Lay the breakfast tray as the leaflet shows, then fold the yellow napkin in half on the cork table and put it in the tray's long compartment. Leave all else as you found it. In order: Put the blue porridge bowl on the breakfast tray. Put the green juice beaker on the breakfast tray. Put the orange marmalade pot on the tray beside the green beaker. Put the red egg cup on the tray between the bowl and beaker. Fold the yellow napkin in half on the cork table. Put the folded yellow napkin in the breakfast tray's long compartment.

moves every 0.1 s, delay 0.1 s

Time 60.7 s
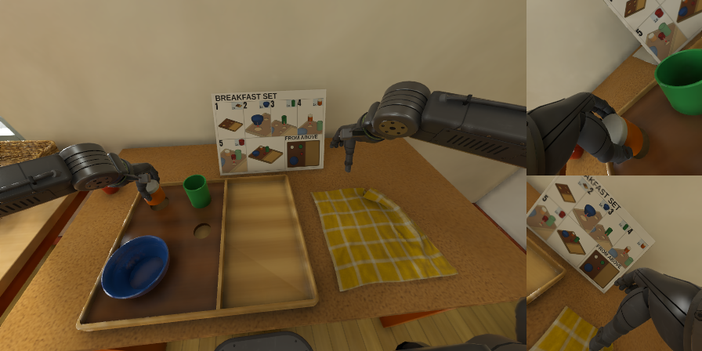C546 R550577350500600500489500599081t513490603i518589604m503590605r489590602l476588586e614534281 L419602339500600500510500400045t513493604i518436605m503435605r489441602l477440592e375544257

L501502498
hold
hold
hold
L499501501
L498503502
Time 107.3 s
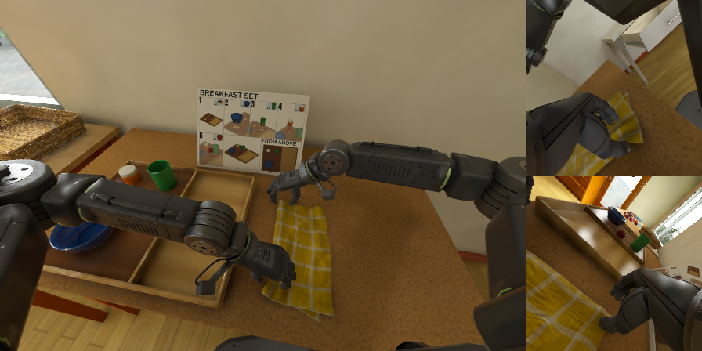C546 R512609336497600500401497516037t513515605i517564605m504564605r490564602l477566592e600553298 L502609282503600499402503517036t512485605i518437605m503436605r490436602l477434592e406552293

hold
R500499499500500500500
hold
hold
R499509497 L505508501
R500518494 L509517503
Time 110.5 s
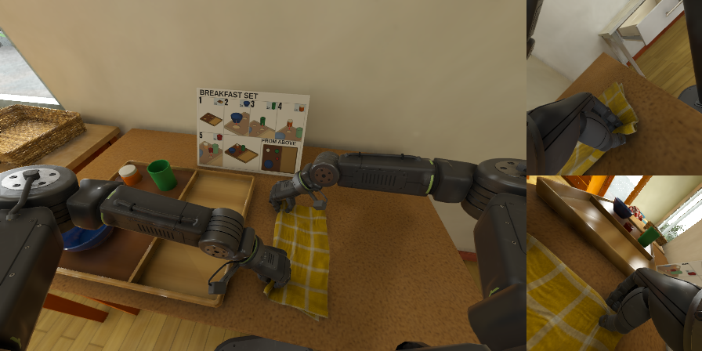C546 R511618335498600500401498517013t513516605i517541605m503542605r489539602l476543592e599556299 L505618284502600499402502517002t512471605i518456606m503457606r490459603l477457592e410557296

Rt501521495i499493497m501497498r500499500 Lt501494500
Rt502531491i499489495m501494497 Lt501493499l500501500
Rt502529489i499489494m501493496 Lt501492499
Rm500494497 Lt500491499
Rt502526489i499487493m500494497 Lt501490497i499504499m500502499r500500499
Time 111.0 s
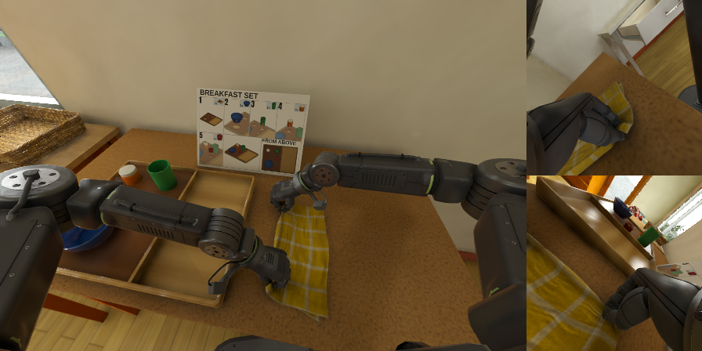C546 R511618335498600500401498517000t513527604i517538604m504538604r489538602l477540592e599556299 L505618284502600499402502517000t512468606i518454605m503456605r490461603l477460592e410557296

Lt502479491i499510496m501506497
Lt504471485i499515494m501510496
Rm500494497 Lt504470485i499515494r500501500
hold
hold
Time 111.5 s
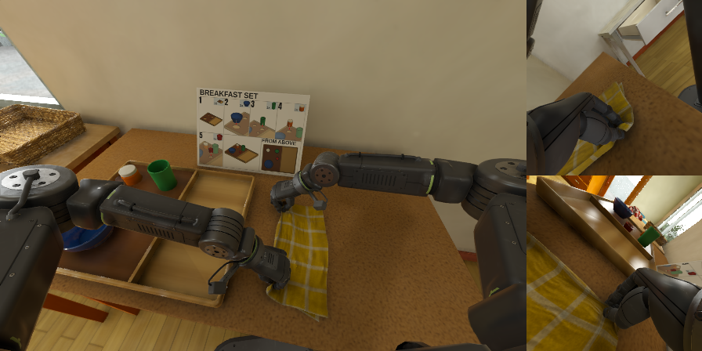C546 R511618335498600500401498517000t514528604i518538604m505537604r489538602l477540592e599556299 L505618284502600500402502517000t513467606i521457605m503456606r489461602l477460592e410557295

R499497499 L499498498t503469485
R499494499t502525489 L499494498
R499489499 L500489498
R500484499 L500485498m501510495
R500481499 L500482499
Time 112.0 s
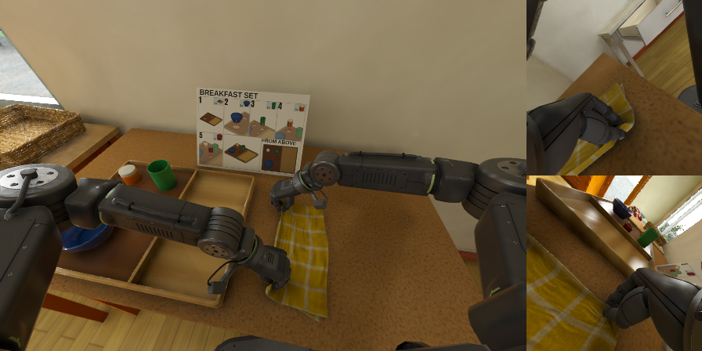C546 R511616334498600500401498517000t514528604i518539604m506537604r489538602l477540592e599555299 L505616284502600499402502517000t513466605i521457605m503456606r489461603l477460592e410555295

R500480499 L499481499
R499485499 L499486499
L500492499
L500497499
hold
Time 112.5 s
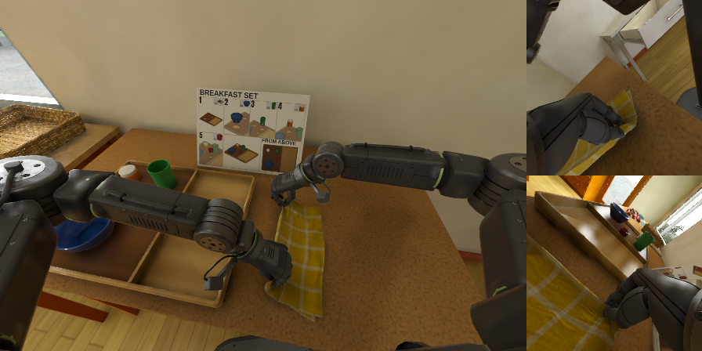C546 R511610334498600501401498517000t514528604i518539604m506537604r489538602l477540592e600553299 L505610284502600499402502517000t512464605i521457605m503456607r489461603l477460592e409552296

hold
hold
R497484500 L496484499
R492468502 L491469501
R481457505500501500500e487481512 L480458504
R470457508e477479518 L469458506e481481488
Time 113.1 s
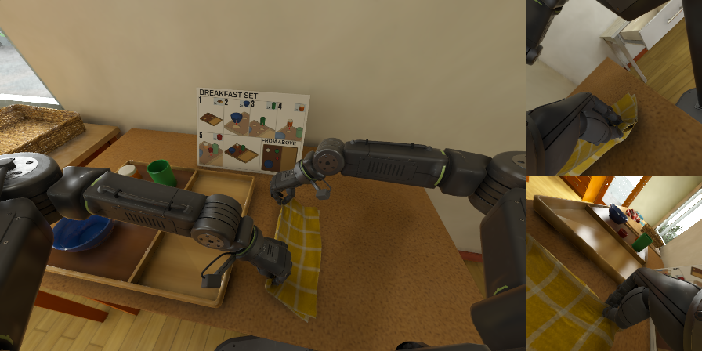C546 R510604335498600500401498517000t514528604i518539604m506537604r489538602l477540592e598550299 L503604284502600500402502517000t512464605i521457605m503455607r489461603l477460592e406547294

R460462511e467480523 L460463509e459481470
R454468514 L454468511e456487464
R450473515 L450473514e455491459
R448478515 L448479514
R447485516 L447486515
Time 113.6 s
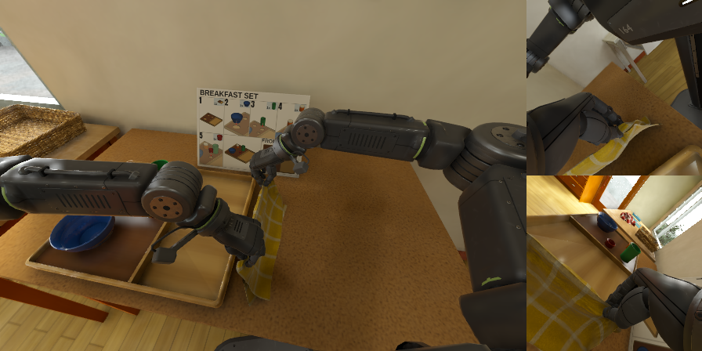C546 R493591340498600500402498517000t514528604i518539604m506537604r489538602l477540592e583543309 L487590289503600500402503517000t512464605i521458605m503455607r489461603l477460592e389542279

R446492516 L446493516
R446501517 L446501516
R447508516e445506513 L446508516
R452516514e447508510 L450517514499500496500
R458524512 L455525512498500491500
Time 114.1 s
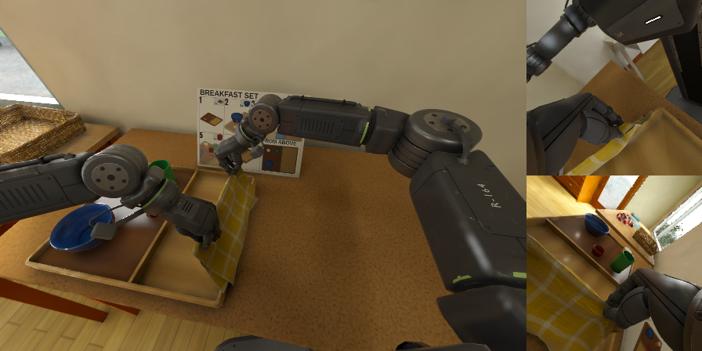C546 R471589347499600500402499517000t514528604i518539604m506537604r489538602l477540592e561544316 L465589296503600500402503517000t512464605i521458605m503455607r489461603l477460592e377546262

R464531509 L461533509497500486500
R468536507 L465538507497500484500
R470538506 L466541506497500483500
R471538506 L467541506497500483500
R473535505 L469538505497500484500
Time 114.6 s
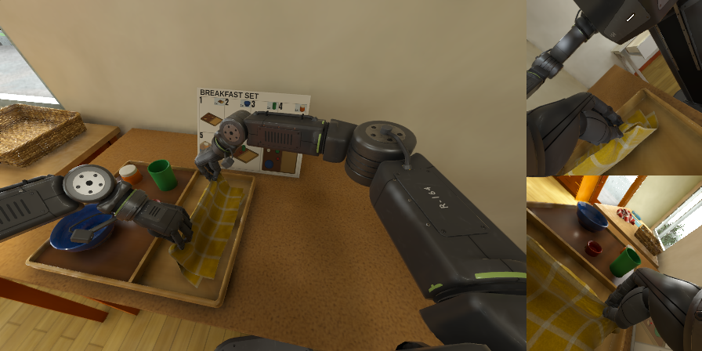C546 R456603351498600500402499517000t514528604i518539604m506537604r489538602l477540592e545553316 L450602299524597496405524517000t512464605i521458605m503455607r489461603l477460592e373555250

R476529504 L473532504498500486500e500510496
R484519502 L482522502499500491500e500506498
hold
L498505499499500499500
R501500499
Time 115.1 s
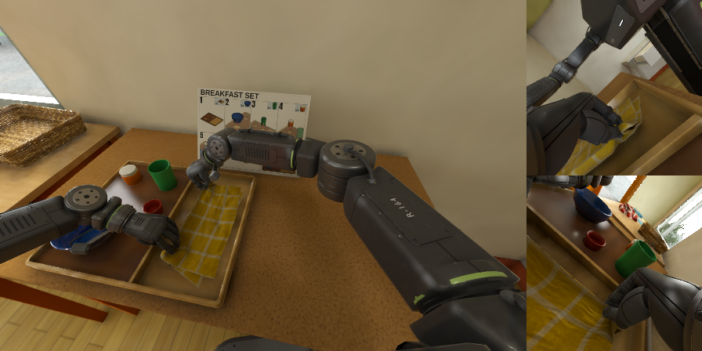C546 R449612352498600500402498517000t514528604i518539604m506537604r489538602l477540592e537558314 L441612301539592494410539517000t512464605i521458605m503456607r489461603l477460592e373557248

hold
hold
Rt502522491i498488494m498495497r500502500l499502500 L500500499t504475488i495510495m501508495r500499500l499499501
R500499500t500511496i500500499m498504500r500507501l498509501 L500500499t502490495i496502498m500500498r500493500l498493501
R499499500t499498500i500513501m499518502r499515501l499516501 L499500499t502508499i499490500m500491498r500486500l498485501
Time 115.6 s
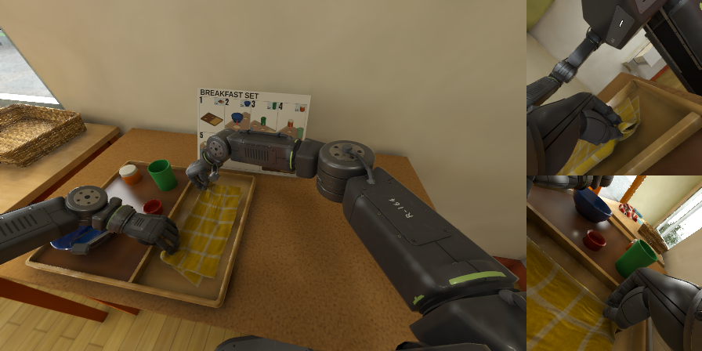C546 R448613352498600500402498518000t514528604i518539604m504537604r489539602l477541592e537558314 L441612301539592493410539517000t511464605i518457605m504455606r489460603l476459592e373557248

R498498500t499492501i500517502m500520502r499516500l500518500 L498500500t502516500i500485500m500489499r500486500l500481500
R495498500t499489501i499518500m500516500r500512500l501511499 L495499500t503518500i500485500m500489499r501491499l501487499
R493496500t499493501i499509500m500507500r501507499l501505499 L492497501t501511500i500492500m500494500r500493499l502495499
R490493500i500503499l501502499 L490493501t500503500i500498500l501499499
R489488501 L488488501r500497500
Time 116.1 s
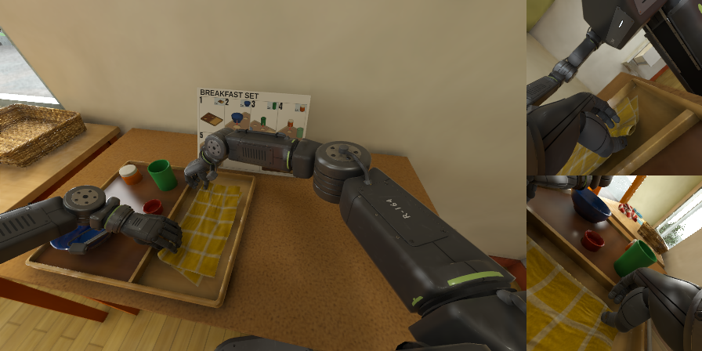C546 R446612353498600500402498517025t512521604i517558605m503558605r489557602l477559592e534558314 L439612301539592493410539516026t513480604i518441605m503442605r489444602l477441592e373557247

R489479501r500501500 L490480501i500501500l500499500
R492472501e490484498 L492472501
R496467499 L496468500
R500469499 L499469499
R501478499 L501478499
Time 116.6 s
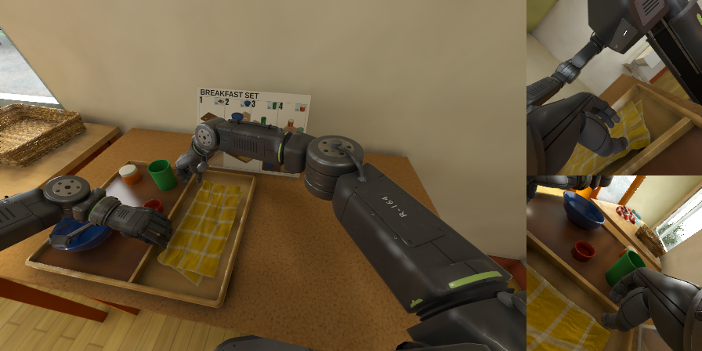C546 R442603353498600500402498517025t512520605i518558605m503558606r490558602l477560591e531552313 L435603302539592494409539516025t512479604i518442605m503442605r490442602l477440592e372554245

R501488499
hold
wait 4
R502499499 L502499499
hold
R503499499 L502499500
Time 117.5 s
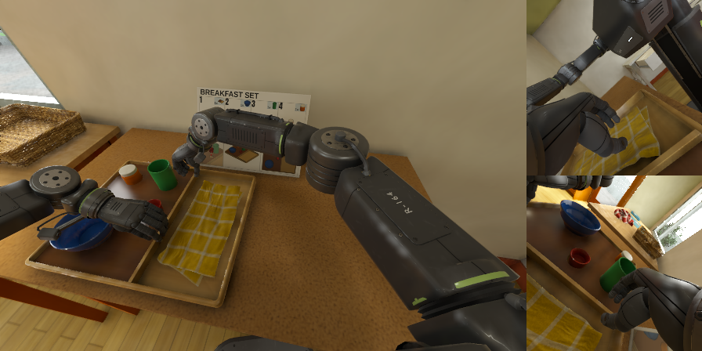C546 R442599353498600500402498518025t512520605i518558605m503558606r490558602l477560591e531551313 L435598302539592493410539516025t512479604i518442605m503442605r490442602l477440592e372554244

hold
hold
hold
hold
R506500498501500503500t500495500i500506500m500505499r500506500l500506500 L510500497t500507500i500493500m500494500r500493500l500493500
R512502497501500506500t500489500i500511500m500511499r500511500l500509500 L519502495t500512500i500488500m500488500r500489500l500489500
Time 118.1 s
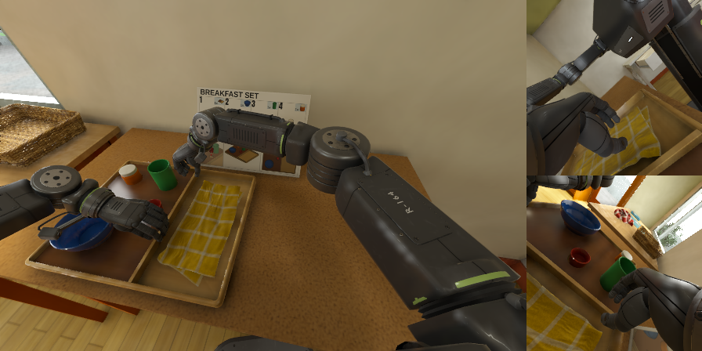C546 R443598353498600500402498517027t512520605i518559605m503559606r490560602l477561591e532551314 L436599302539592493410539516027t512480604i518441605m503441605r490441602l477438592e372554245

R519504496502500510500t500487500i500513501m500512500r500512500l500512500 L530504493500500501500t500513500i500488500m500488500r500488500l500489500
R523505496502500513500i500508500 L536505492r500492500
R525505496502500514500m500504500r500504500 L539505491l500496500e504501514
R525506496502500515500 L540505491500499501500
R526506495503500515500l500501500 L541505491
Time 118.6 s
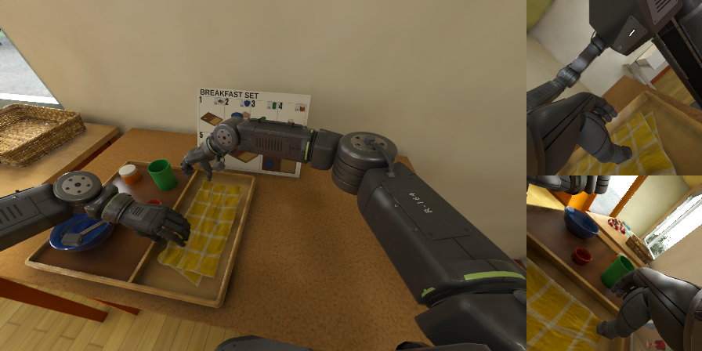C546 R451601352481598503403481517052t512507605i518571605m503571605r489572602l477573591e548556316 L449601299538592493409538516051t512493604i518429605m503429605r489428602l477426592e373555249

R526507495503499515500 L541507491
R525511495502499513500 L538512491
R523516496501499511500 L531517492501500500500
R516523497501500507500e518522493 L521522494
R509526498 L511524497
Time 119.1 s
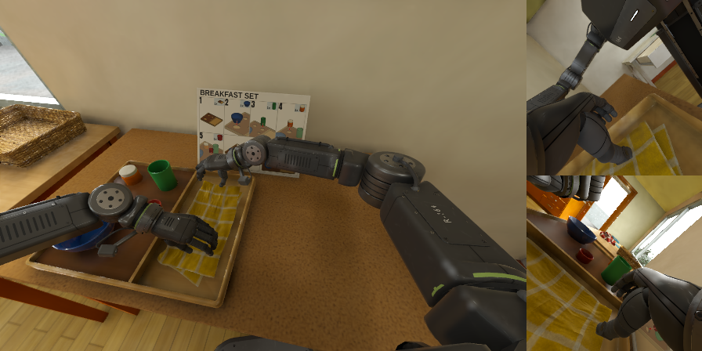C546 R459606351464593506408463516052t512507605i518571605m503572605r489572602l477574591e562566313 L463607296537593493409538516052t512493604i518429605m503429605r489428602l477426592e375558255

R503524498 L504522499
R502519498 L500517499
R503511495 L496510497
R505505492 L492505494
R506503489 L488502492
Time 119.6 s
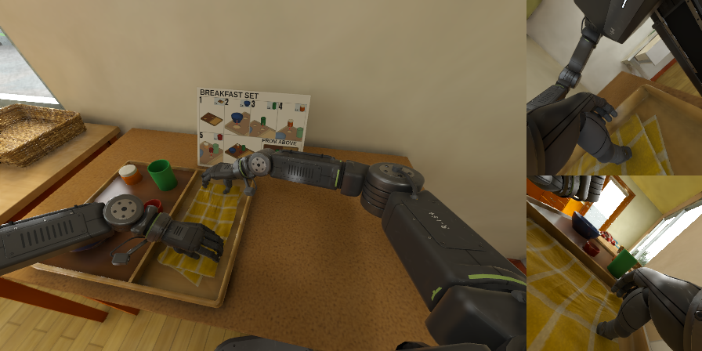C546 R460613350463593507409462516050t511509604i518571605m503572605r489572602l477574591e564570312 L463613296537593494409538516050t511491604i518429605m503429605r489428602l477426592e376561256

R507502488t502497500 L486501492
R507502488t503496500 L485501492t502504500e495494488
R507500488t503495500 L487499493t502505500
R505490491499500499500t503494500 L491489495500500501500t503506501
R503479495499500498500t503493500 L495475497500500502500t502506501
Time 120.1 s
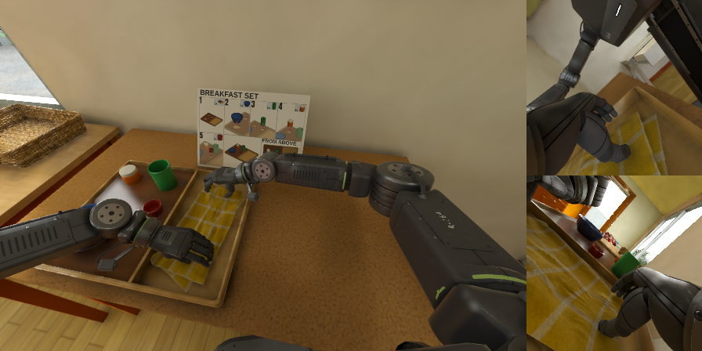C546 R463613346463593507409463516050t513509604i518571605m503572605r489572602l477574591e568568312 L458613293537593494409537516051t513492604i518429605m503429605r489428602l477426592e374559251

R501465497499500496500 L496461498500500505500
R502456498499500494500t499500500e499464507 L495452498501500507500t499499500
R504451497499500492500t499502500 L488450499501500509500
R507450497498500490500 L480451500502500509500
R509451496498500490500 L473455501502500510500
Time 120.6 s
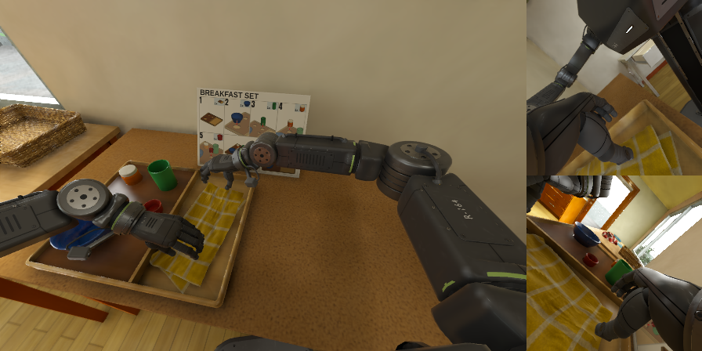C546 R464597345472596505406471516053t513506604i518571605m503572605r489572602l477574591e568555314 L453595293528596495406528516053t513494605i518429605m503429605r489428602l477426592e372552246

R511454496498500491500t499501500 L471459502502500509500t500499500
R511461495499500492500 L473465501501500508500
R510469496499500494500 L478472501500500506500
R506480497499500496500 L486482500500500504500
L494491500
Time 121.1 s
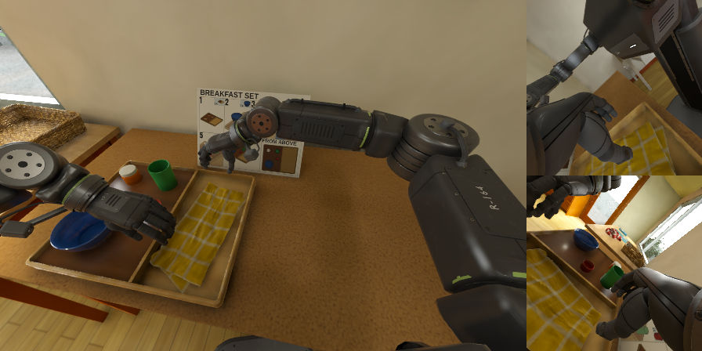C546 R468582344482598503403482517052t512507604i518571605m503572605r489572602l477574591e569544314 L443582294518598497403518516052t513493605i518429605m503429605r489428602l477426592e371548241

hold
hold
hold
hold
L507505497500498499500t500495500i500506500m500505500r500506500l500505500
L513512494500497497500t500489500i500512500m500511500r500511500l500510500
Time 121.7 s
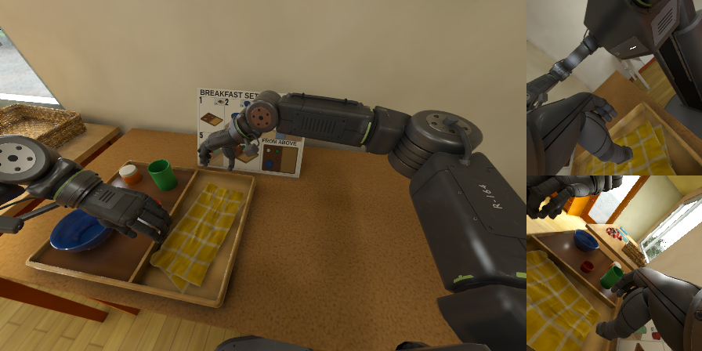C546 R468581344483598503403483517052t512507604i518571605m503572605r489572602l477574591e568544314 L442581294518598497403518516050t513492605i518430605m503430605r489429602l477427592e371548241

L520519492500495495500t500489500i500512500m500512500r500512500l500510499
L524523490500494493500t500489500i500510500m500511500r500510500l500509499
L526526489500492493500t500496500i500504500m500505500r500505500l500504500
L527527488499492492500t500496500i500503500m500503500r500503500l500505500
L528528487499492492500t500498499
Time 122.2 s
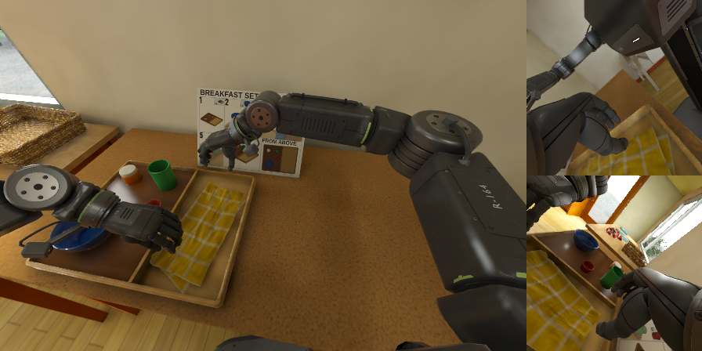C546 R468581344483598503403483517052t512507604i518571605m503572605r489572602l477574591e568544314 L452591290526597499404526507024t513480605i518444605m503444605r489443602l477440592e370550240

L528528487499492492500t501489497i500506499m500503499
L528529488500492492500t500497499i500501500m500501500
L526530489500492492500t500492498i500504499m500502499e501508505
L522532491t499504502i500497501m500499501
L516533493
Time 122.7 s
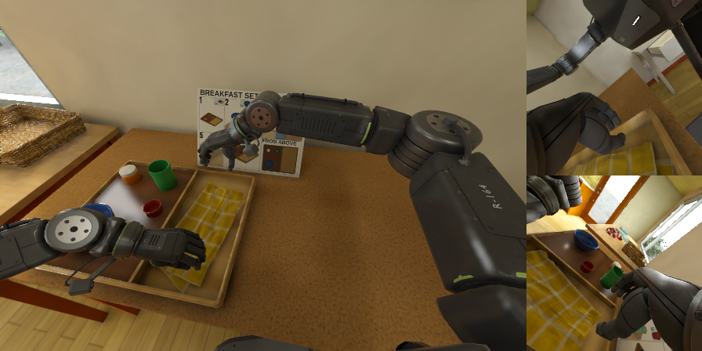C546 R468581344483598503403483517052t512507604i518571605m503572605r489572602l477574591e568544314 L463603286537593501407537497013t513472603i518447605m503446604r489444602l477442591e371554241

L509531495
L504528497t500502500
L502521498
L501516499
L498509497
